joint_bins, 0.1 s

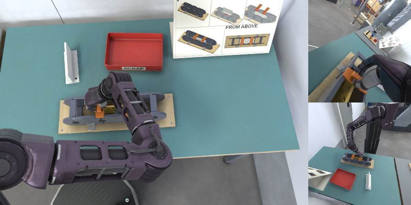R joints -54 39 40 110 92 -67 -78, 186 -380 122, 0 0 -100, 63 77 0, 17, tips 13 25 105, 20 55 105, 5 54 105, -8 34 56, -18 33 50. Torso joints 860. Base. Camera -172 -326 1006, 25 -23 -94, -68 -73 -1

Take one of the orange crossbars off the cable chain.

128 128 128 128 128 128 128 33 128 127 128 128 127 128 128 127 128 128 128 128 128 128 128 128 128 128 128
